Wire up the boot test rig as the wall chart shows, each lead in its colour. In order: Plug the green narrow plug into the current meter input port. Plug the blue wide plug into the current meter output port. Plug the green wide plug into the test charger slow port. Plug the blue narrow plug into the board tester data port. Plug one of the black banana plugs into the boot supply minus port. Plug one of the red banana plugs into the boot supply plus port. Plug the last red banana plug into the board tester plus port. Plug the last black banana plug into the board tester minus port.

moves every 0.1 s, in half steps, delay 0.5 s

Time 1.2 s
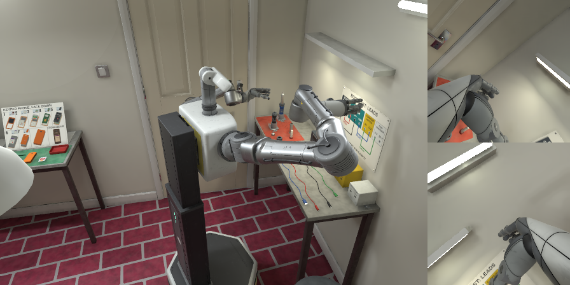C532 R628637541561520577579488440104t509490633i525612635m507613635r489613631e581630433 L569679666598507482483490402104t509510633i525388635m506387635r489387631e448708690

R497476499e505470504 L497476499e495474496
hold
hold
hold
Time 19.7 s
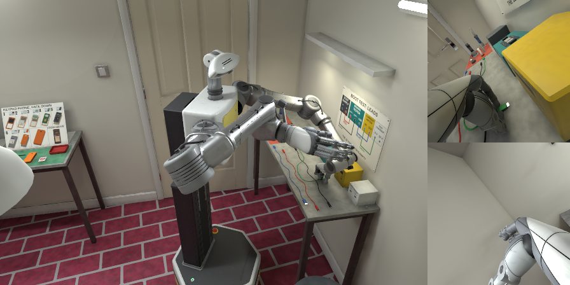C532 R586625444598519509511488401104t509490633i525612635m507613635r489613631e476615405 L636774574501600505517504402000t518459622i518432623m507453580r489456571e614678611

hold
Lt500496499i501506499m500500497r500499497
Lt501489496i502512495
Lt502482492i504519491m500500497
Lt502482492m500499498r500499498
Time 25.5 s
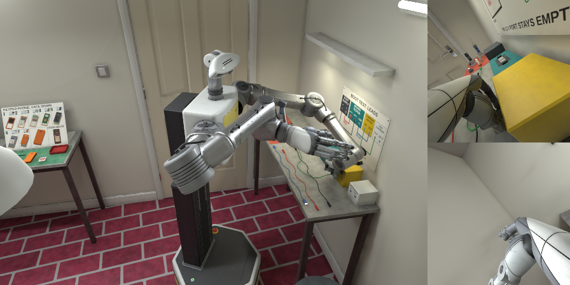C532 R586625444598519509511488401104t509490633i525612635m507613635r489613631e475615405 L647765574507599510514509401000t519457621i519434622m507451568r489453560e615672607

L506500503
L506498503
hold
hold
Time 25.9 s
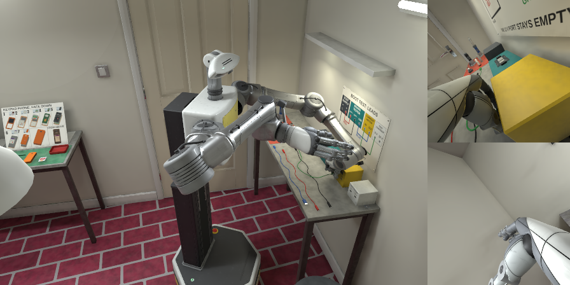C532 R586625444598519509511488401104t509490633i525612635m507613635r489613631e476615405 L649765574507599510514509401000t519457621i519434622m507451568r489453560e615672606

L507500505
hold
hold
L499500503
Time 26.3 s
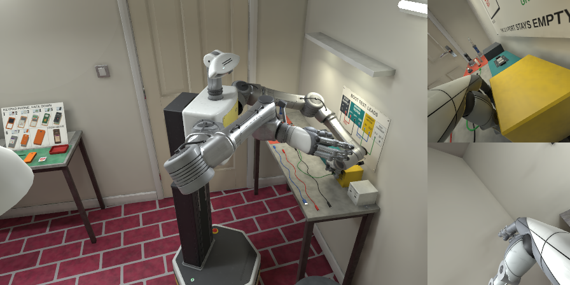C532 R586625444598519509511488401104t509490633i525612635m507613635r489613631e476615405 L649765574507599510514509401000t519457621i519434622m507451568r489453560e615672606

L495500503
L495500503
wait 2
L499498503
L502498503t503487495i502513494
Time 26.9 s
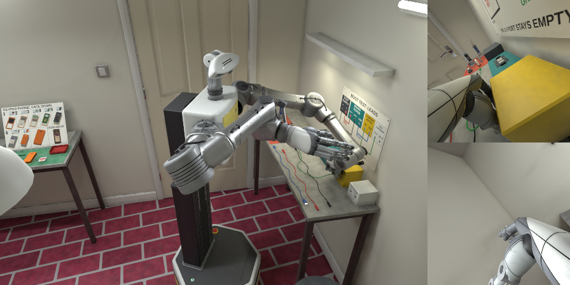C532 R586625444598519509511488401104t509490633i525612635m507613635r489613631e476615405 L649765574507599510514509401000t519457621i519434622m507451568r489453560e615672606

Lt501495498i501505498
L502500503t500501500i501500500
Li500499500
L501500502
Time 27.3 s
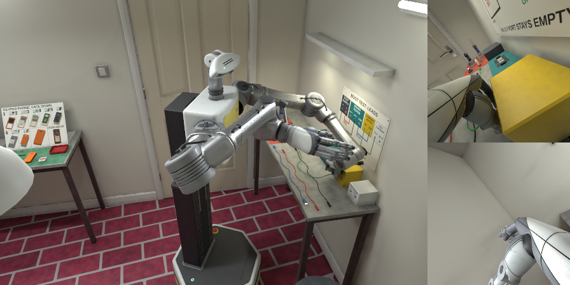C532 R586625444598520509511488401104t509490633i525612635m507613635r489613631e475615405 L649765574507599510514509401000t519457621i519434622m507451568r489453560e616672607

Lt500500499i500499500
Lt500502500i500497500
Lt499508500i499495500m500501503r500501503
Lt498511501i499494500m500501506r500503506
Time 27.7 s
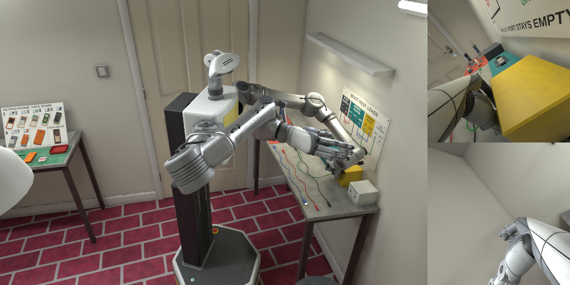C532 R586625444598519509511488401104t509490633i525612635m507613635r489613631e475615405 L649765574507599510514509401000t518459621i519433623m507451568r489453560e615672607

Lt499508501i499497501m500500506r500503507
L497496502i500500501m500500507r500502507
L493482499i500502501m500500506r500501505
L486468496500502500500t500501500m499501505r500500504
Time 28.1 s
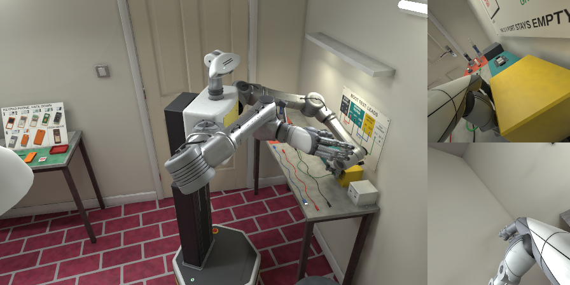C532 R586625444598520509511488401104t509490633i525612635m507613635r489613631e475615405 L649765574507599510514509401003t518460621i519431623m507451568r489453560e615672606

L468458484498516501500
L449458471499532503500
L437468462499546503500m500500501
L432480458500554504500
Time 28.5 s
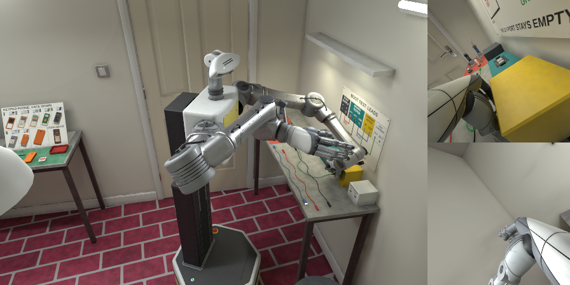C532 R586625444598520509511488401104t509490633i525612635m507613635r489613631e475615405 L649765574507599510514509401013t517469622i518427624m507452576r489456569e615672607

L431488456500558504500
L431492456500558504500
L432500458500558504500
L432506458500558504500
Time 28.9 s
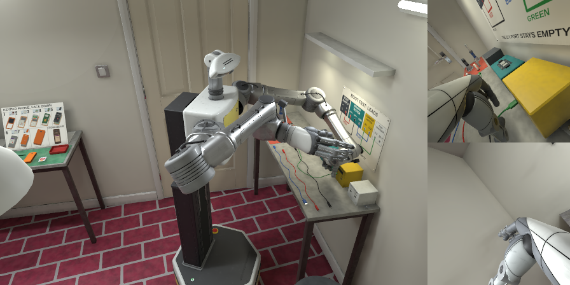C532 R586625444598519509511488401104t509490633i525612635m507613635r489613631e475615405 L641757570508599508498508400013t516470622i518428624m506453580r489456571e617666609

L435514459500558504500
L437518458499556503500
L435526459499556503500
L436530460500558504500
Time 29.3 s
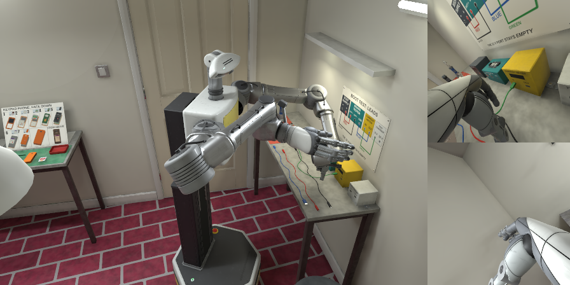C532 R586625444598519509511488401104t509490633i525612635m507613635r489613631e475615405 L627755560508600504457507410013t516470622i518428624m507453580r489456571e617661606

L439532461500556504500
L445530464498552504500
L456524472499542503500
L469516481498528501500
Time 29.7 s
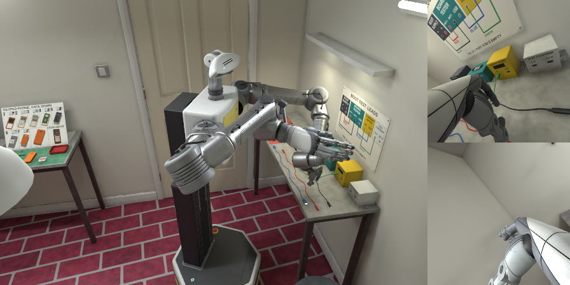C532 R586625444598520509511488401104t509490633i525612635m507613635r489613631e475615405 L614758551507600501424506435013t516470622i518428624m507453580r489456571e617661598

L482508492498514501500
hold
L499498503
hold
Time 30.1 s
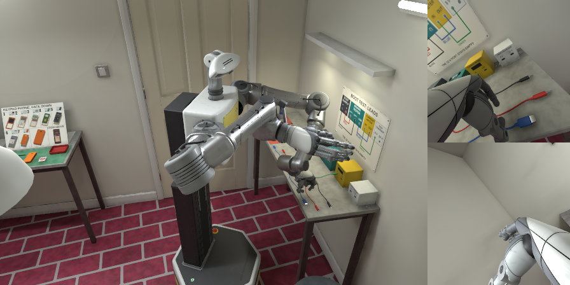C532 R586625444598520509511488401104t509490633i525612635m507613635r489613631e475615405 L602765542504600499405504470013t516470622i518428624m507453580r489456571e616663589

hold
hold
L501508490
L504518482500502500500
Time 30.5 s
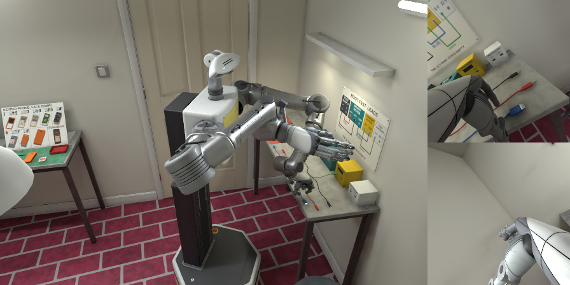C532 R586625444598520509511488401104t509490633i525612635m507613635r489613631e476615405 L599767540504600499402503479013t516470622i518428624m507453580r489456571e615665586

L503526477
L504528482
L501526490
L499520498
L498512504
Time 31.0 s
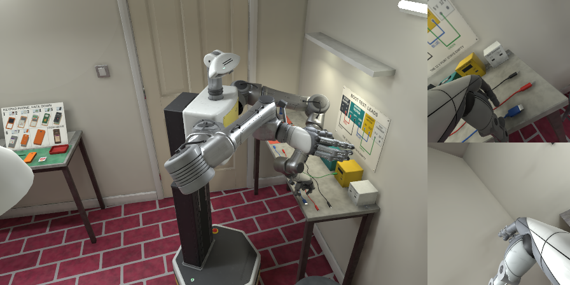C532 R586625444598520508511488401104t509490633i525612635m507613635r489613631e475615405 L599768539504600499402503479013t516470622i518428624m507453580r489456571e615665586

L498508504500500500500t500499501i500501501
Lt500497501i500504501
hold
Lt500496500i500505500
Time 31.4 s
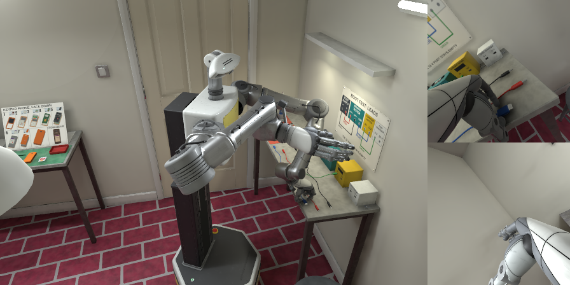C532 R586625444598520508511488401104t509490633i525612635m507613635r489613631e476615405 L600773535504600499402503480013t516470622i518428624m507453580r489456571e614669582

L498508504t501496500i501505500
Lt501496500
Lt501496501
Li500505501
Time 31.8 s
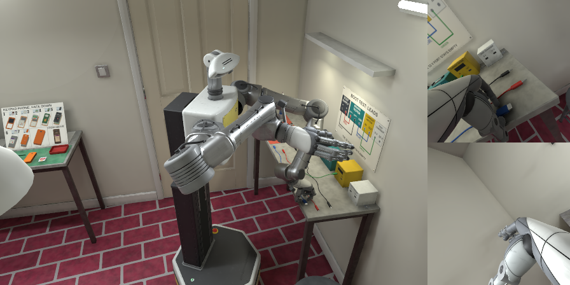C532 R586625444598519509511488401104t509490633i525612635m507613635r489613631e476615405 L600773535504600499402504480012t516469622i518428624m507453580r489456571e613670582

Lt500496500i500505500
Lt500496500
Lt501495500i501505500
hold
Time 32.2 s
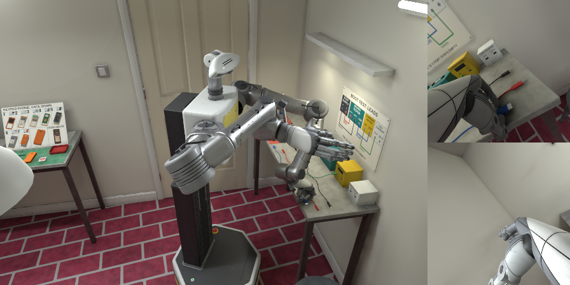C532 R586625444598520509511488401104t509490633i525612635m507613635r489613631e476615405 L600774535505600499402504479007t517465622i518430623m507453580r489456571e613670582

Lt500499500i500502500
Lt500497498i501505498m500500497r500500497
hold
Lt500497499i501506499m500500496r500500497
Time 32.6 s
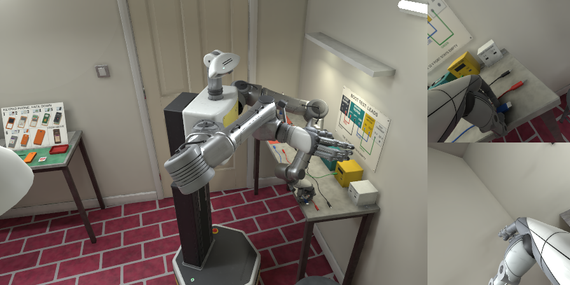C532 R586625444598520509511488401104t509490633i525612635m507613635r489613631e476615405 L600773535505600499402504479003t518462622i518431623m507453580r489456571e613670582

Lt500497500m500500497r500500497
Lt500497500m500500497r500500497
Lm500500497r500500497
Lt500495499i501507498m500500497r500500497
Lt501489496i502514495m500500497r500499498
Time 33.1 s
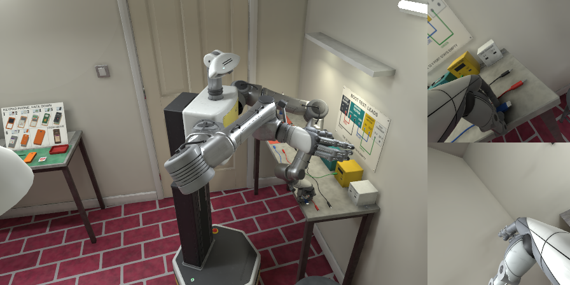C532 R586625444598520509511488401104t509490633i525612635m507613635r489613631e476615405 L600774535505600499402504479002t518460621i518431623m507453578r489456569e613670582

Lt502482492i504520491m500500497r500499498
Lt502481492i504520491m500499497r500499498
Lt502481492r500499498
Lt502481492m500499498r500499498
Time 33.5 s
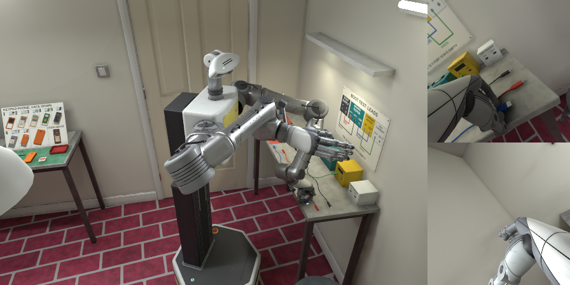C532 R586625444598519509511488401104t509490633i525612635m507613635r489613631e476615405 L600774535505600499402504479001t518460622i518431623m507453574r489456566e613670582

Lt502482493
Lt502482493r499499499
Lt503482493m500500499
hold
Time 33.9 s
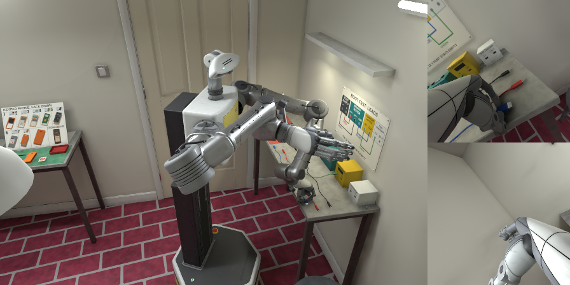C532 R586625444598519509511488401104t509490633i525612635m507613635r489613631e476615405 L600774535504600499402504480000t518459621i522433623m507453570r489455563e613670582

L498502504
L498500504
L498498504
L498494504t504481492r500500499
L498486504
L499476503500498500500
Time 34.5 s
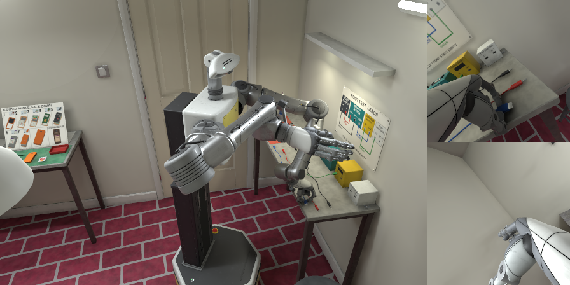C532 R586625444598519509511488401104t509490633i525612635m507613635r489613631e476615405 L600774535504600499402504480000t518459621i524434623m507452568r488454561e613670582

L508468507500488500500
L519464512500476500500t506481491i498519490
L528466521500464500500t506481491
L538468527500454500500t506481491
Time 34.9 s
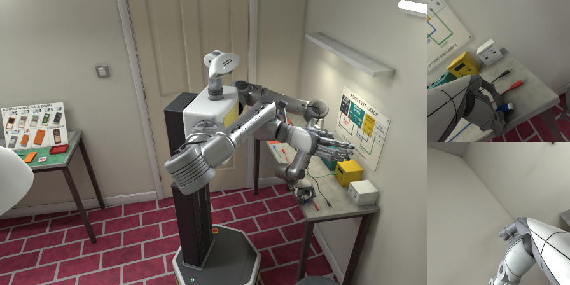C532 R586625444598520509511488401104t509490633i525612635m507613635r489613631e476615405 L600773535504600499402503480000t518459622i525434623m507452568r488454561e613670582

L541472527500450500500t507480490i493519489
L541472527500448500500t507480490
L539474528500448500500t508480490i494519489
L540476530499448498500t508480491i503516493
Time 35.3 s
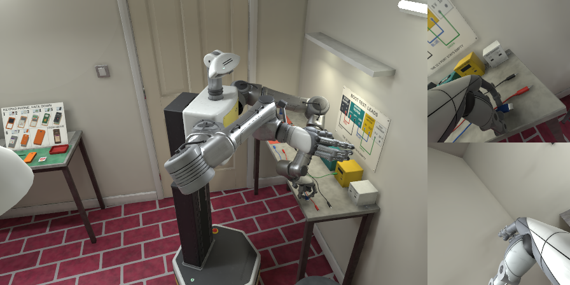C532 R586625444598519509511488401104t509490633i525612635m507613635r489613631e475615405 L601768536504600499404503471000t518459622i526434623m507452568r488454560e615666584

L540480530500448500500t508480490
L541484532502448499500t508480490i502516492
L541490532500448500500t508480490
L539496533500448500500t508480489
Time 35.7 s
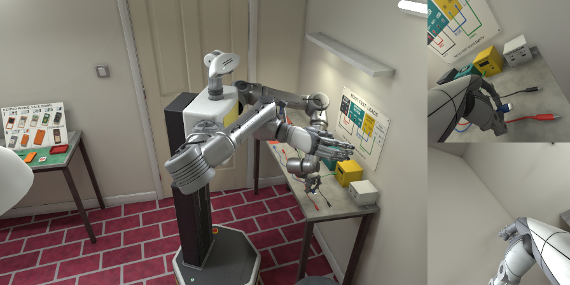C532 R586625444598520509511488401104t509490633i525612635m507613635r489613631e475615405 L610761542504600500420503440000t518459622i519434622m507452568r488454560e616664590

L540504535500448500500t508480489e500508512
L540510535501450497500t508480489e499506507
L541514536499448498500t508480489e498516513
L539518536499450498500t508480489e496526514
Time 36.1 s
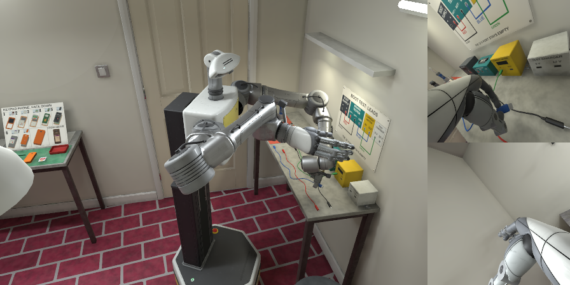C532 R586625444598520509511488401104t509490633i525612635m507613635r489613631e475615405 L619757548504600502448504415000t518459622i520435623m507452568r488454560e616665595

L545522534500456500500t508480489e495526507
L549522530499464498500t508480489
L544516521499480498500t509480489
L536510512499494498500t509480489
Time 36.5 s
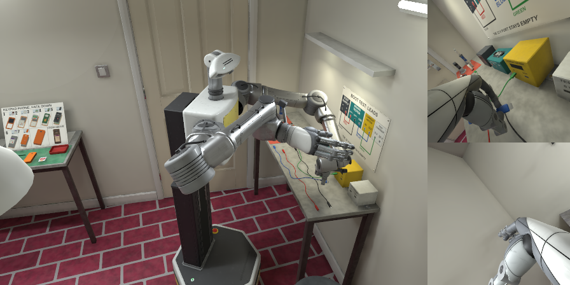C532 R586625444598520509511488401104t509490633i525612635m507613635r489613631e475615405 L627758554503600503484504401000t518459622i520435622m507452568r488454560e617666599

L519504505t509480489i501516493
Lt509480489
Lt509480489i502515493
Lt509480489i502514494
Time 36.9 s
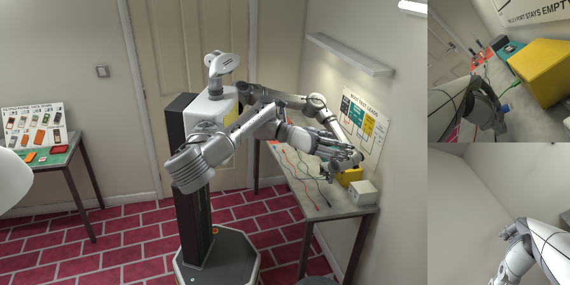C532 R586625444598520509511488401104t509490633i525612635m507613635r489613631e475615405 L637762561502600504516504401000t518459622i520435622m507452568r488454560e616671601

L498500501t509480489
L492506498t509480489
L484512493499498503500t509480489
L475518489t509480489
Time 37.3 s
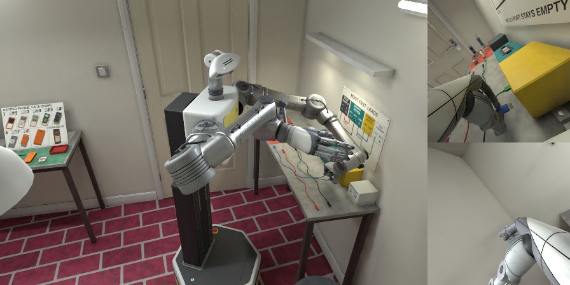C532 R586625444598520509511488401104t509490633i525612635m507613635r489613631e475615405 L642764562502600504519504402000t518459622i519435622m507452568r488454560e615672601

L475522489t509479489
L480524493t509479489
L489522497t509479489
L496518500t509479488
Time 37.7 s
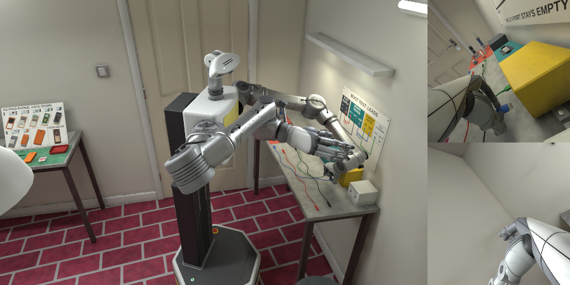C532 R586625444598520509511488401104t509490633i525612635m507613635r489613631e475615405 L641764562503600504519503402000t518459622i519435622m507452568r488454560e615672600

L498514501t507484492i502511496
L498508501t503494498i501504499
L499504503t500501500i500500501
Li500499500
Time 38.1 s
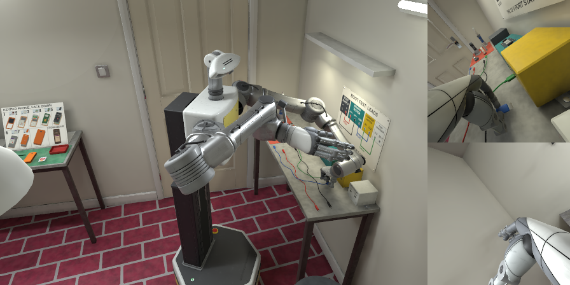C532 R586625444598520509511488401104t509490633i525612635m507613635r489613631e475615405 L637769559501600504520504402000t518459622i519435622m507452568r488454560e614676598

Lt500501500
Lt500502500
Lt499504500i499498499
Lt499510500i499493500m500501504r500501503
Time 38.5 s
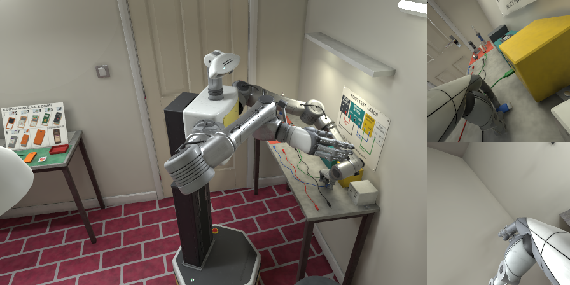C532 R586625444598519509511488401104t509490633i525612635m507613635r489613631e475615405 L636772559502600504520504402000t518459622i519434623m507452568r488454560e614678597

Lt498511500i498491501m500501507r500501505
Lt499507500i499495501m500502508r500501507
L497496502t500502500i500500501m500500507r501501506
L494482501m500500505r501501505
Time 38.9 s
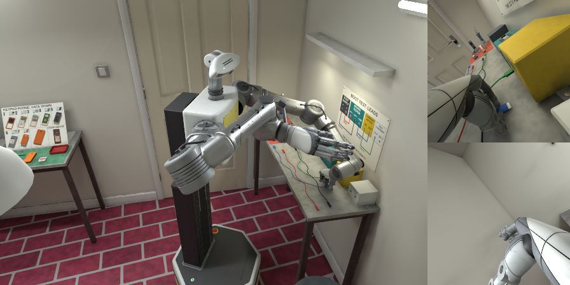C532 R586625444598520509511488401104t509490633i525612635m507613635r489613631e475615405 L637772559501600504520504402002t518460622i518432623m507452568r488454560e614678597

L489468501i500503500m500499504r501502504
L479468500r500501503
L469478499
L477488499i500501500
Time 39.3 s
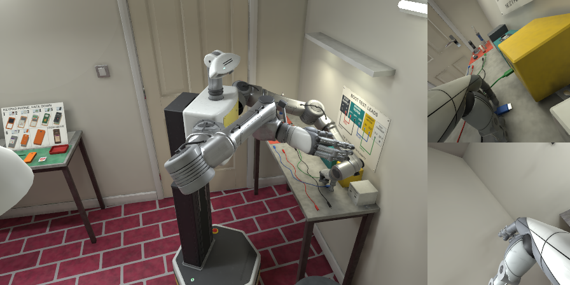C532 R586625444598520509511488401104t509490633i525612635m507613635r489613631e475615405 L637773559501600504520504402016t516471622i517425623m507453574r488455565e614678597

hold
hold
hold
L508508507500506500500
